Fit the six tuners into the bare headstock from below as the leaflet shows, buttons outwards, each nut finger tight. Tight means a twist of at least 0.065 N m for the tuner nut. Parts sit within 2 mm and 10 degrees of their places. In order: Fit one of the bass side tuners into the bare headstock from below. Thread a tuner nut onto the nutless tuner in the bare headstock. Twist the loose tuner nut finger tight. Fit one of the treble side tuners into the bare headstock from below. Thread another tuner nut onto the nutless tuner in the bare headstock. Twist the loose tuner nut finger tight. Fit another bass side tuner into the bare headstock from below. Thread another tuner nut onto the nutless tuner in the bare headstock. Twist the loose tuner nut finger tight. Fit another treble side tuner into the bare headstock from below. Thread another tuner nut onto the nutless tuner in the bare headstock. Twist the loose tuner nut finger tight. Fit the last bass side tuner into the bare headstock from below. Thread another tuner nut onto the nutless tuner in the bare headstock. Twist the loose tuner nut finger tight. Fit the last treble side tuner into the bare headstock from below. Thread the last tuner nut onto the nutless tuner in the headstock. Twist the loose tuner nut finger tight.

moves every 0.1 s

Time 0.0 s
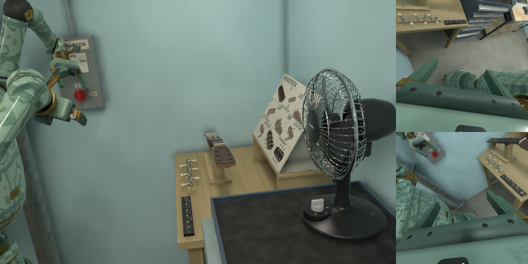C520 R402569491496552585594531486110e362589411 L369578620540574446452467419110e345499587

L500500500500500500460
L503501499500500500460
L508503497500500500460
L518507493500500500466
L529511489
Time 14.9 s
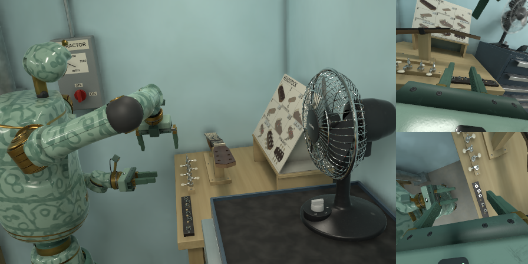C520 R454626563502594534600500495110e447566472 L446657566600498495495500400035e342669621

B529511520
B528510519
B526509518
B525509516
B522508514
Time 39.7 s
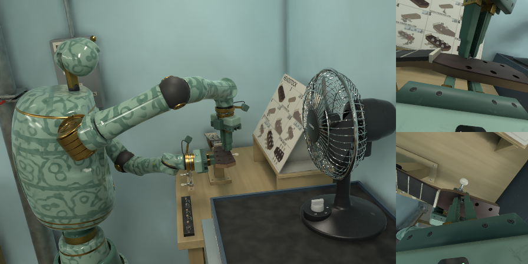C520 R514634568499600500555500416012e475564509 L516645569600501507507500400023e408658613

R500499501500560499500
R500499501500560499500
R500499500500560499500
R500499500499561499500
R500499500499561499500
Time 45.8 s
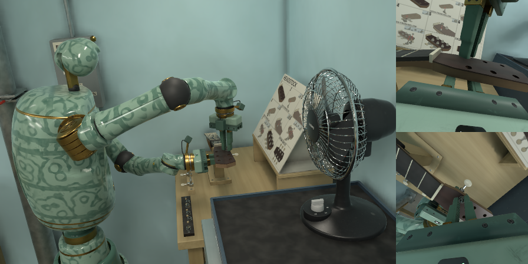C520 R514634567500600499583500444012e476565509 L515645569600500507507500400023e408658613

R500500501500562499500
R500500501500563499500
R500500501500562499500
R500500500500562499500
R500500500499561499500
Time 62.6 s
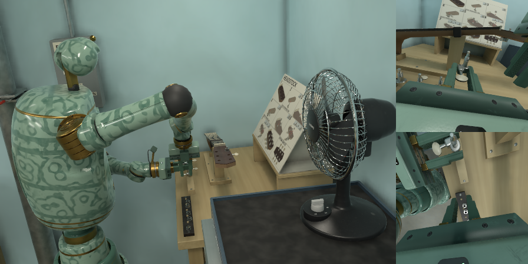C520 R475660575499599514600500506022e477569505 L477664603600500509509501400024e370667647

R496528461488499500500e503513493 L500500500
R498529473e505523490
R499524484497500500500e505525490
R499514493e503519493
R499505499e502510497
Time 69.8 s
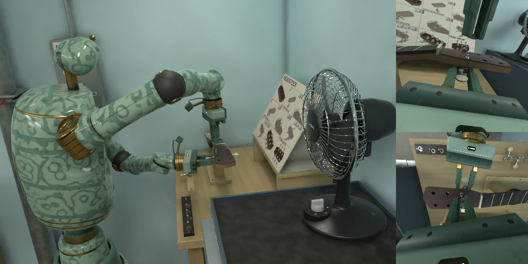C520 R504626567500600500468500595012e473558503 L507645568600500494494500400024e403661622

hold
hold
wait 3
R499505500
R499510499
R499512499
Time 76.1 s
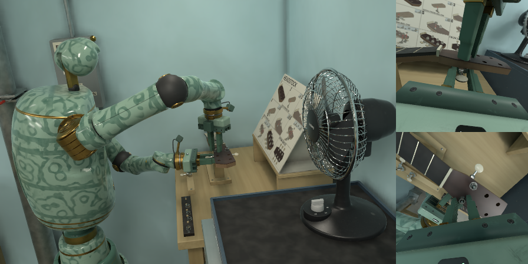C520 R504635567500600500586500449021e474561504 L507645568600500494494500400024e403661622

R499498500500439500500
R499498500501439500500
R499499499501440500500
R500499500500439501500
R499499500500439501500
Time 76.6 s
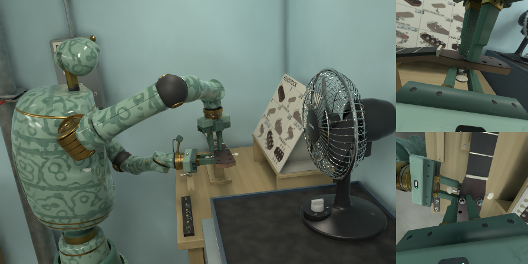C520 R504634567500600500585500552021e474561503 L507645568600500494494500400024e403661622

R499499500500439500500
R499499500501439500500
R499499500501439501500
R499499500500444501500
R499499500500464500500
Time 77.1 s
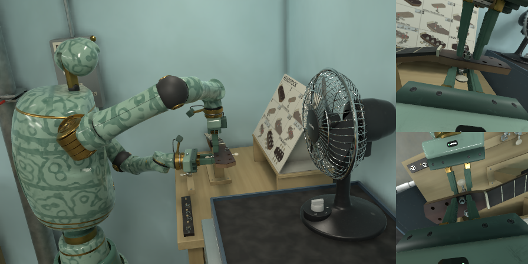C520 R504634567500600500494500600021e475562503 L507645568600500494494500400024e403661622

R500499500500486500479
hold
R499500500
hold
R499500500500504500500
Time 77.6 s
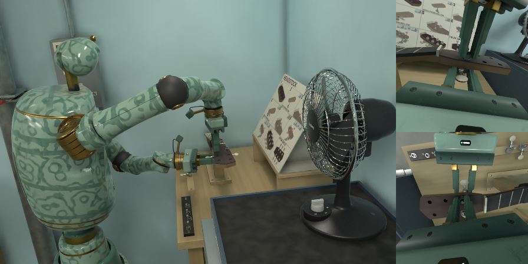C520 R504634567500600500482500598012e475562503 L507645568600500494494500400024e403661622

R499500500500524500500e499498500
R499500500499546499500
R499500500499558499500
R499500500500560500500
R499500499500561500500
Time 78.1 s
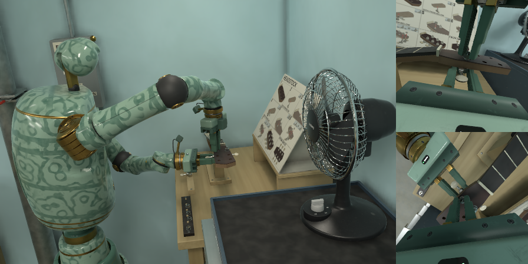C520 R504634567500600501564500577012e474562503 L507645568600500494494500400024e403661622

R499500499499561500500e499497502
R499500500499561499500
R499500500499561499500
R499500500499560500500
R499500499500560500500
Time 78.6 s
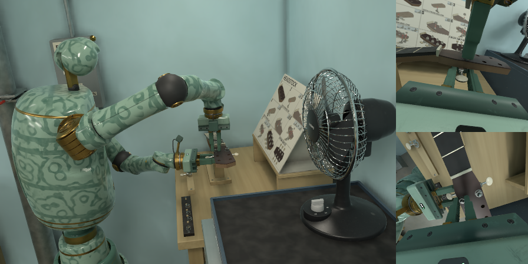C520 R504634567500600500598500479012e474561504 L507645568600500494494500400024e403661622

R499500499500561499500
R499500499499561499500
R499500500499561500500e499497504
R499500500499560500500
R499500500499561500500
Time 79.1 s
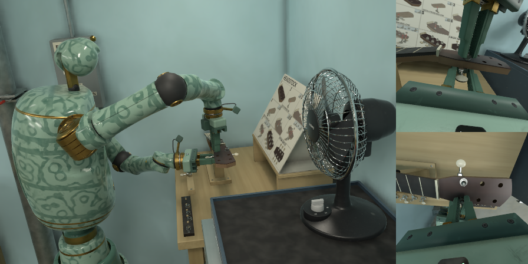C520 R504634567500600500527500404012e474560504 L507645568600500493493500400024e403661622

R499500500500561500500
R498500500500560500500
R498500500499561500500
R498500500499561500500e499496505
R499500500499560500500
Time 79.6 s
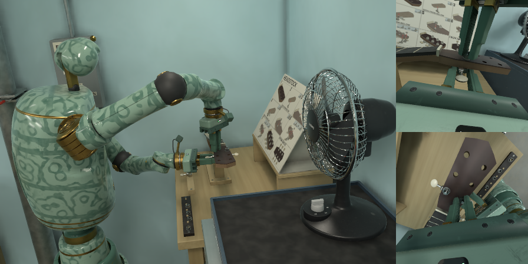C520 R504634567500600500427500432012e473560504 L507645568600500494494500400024e403661622

R499500500499561500500
R499500500499561500500
R499500500499561500500
R499500500500556500500
R499500500500536500500
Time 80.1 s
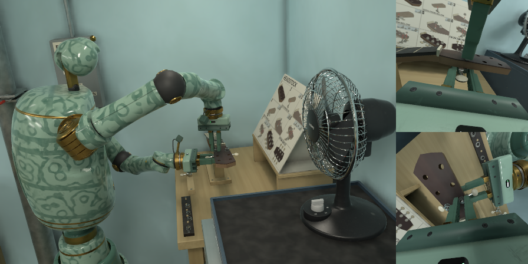C520 R504634567500600500404500528012e473559505 L507645568600500494494500400024e403661622

R499500500500514500500
hold
hold
R499500500500500500510
R499500500500500500509
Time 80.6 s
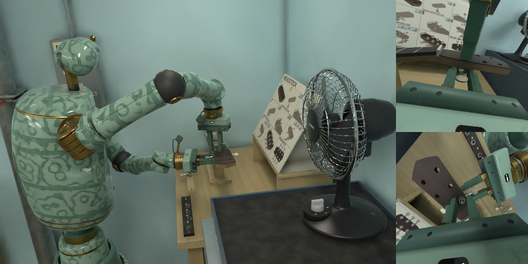C520 R504634567500600500406500533022e473559505 L507645568600500494494500400024e403661622

R499500500500496500500
R499499500500476500500
R500499500500454500500
R500499499500442500500
R499499499501440500500
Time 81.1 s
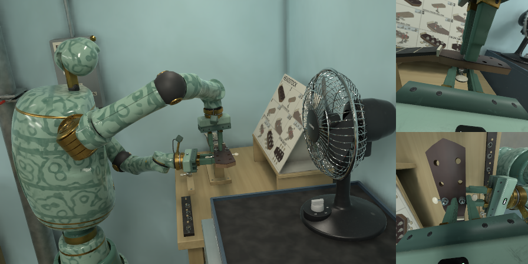C520 R504634567500600500405500469021e473559505 L507645568600500494494500400024e403661622

R499499500501439501500
R499500500500439501500
R499500500500440500500
R499499500501439500500e499498500
R499499500501439500500
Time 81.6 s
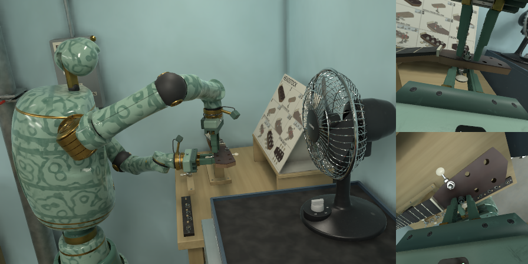C520 R504634567500600500484500401021e474560504 L507645568600500494494500400024e403661622

R500499500500440500500
R500500500500439500500
R499499500501439500500
R499499500501439501500
R499499500500439501500
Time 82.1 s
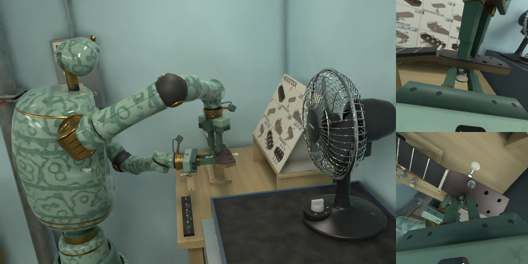C520 R504634567500600500580500440021e474561504 L507645568600500494494500400024e403661622

R499500500500439500500
R499499500501440500500
R500499500501440500500
R500499500500439501500
R499500500500439501500
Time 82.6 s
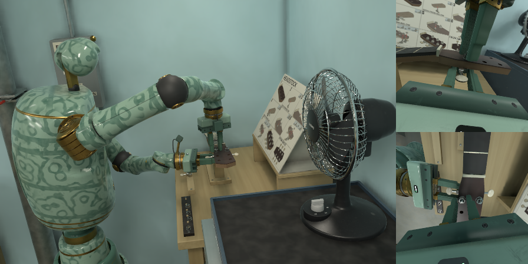C520 R504634567500600500590500543021e474562503 L507645568600500494494500400024e403661622

R499500500501439500500
R499499500501440500500e499498499
R499499500500440500500
R499499500500439500500
R499500500500443501500
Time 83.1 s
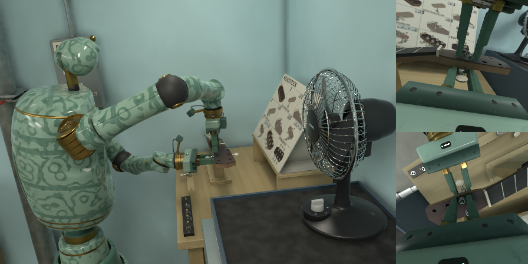C520 R504634567500600500504500600021e474562503 L507645568600500494494500400024e403661622

R499499500500464501500
R499499500500485500479
hold
hold
hold
R500499500500505500500
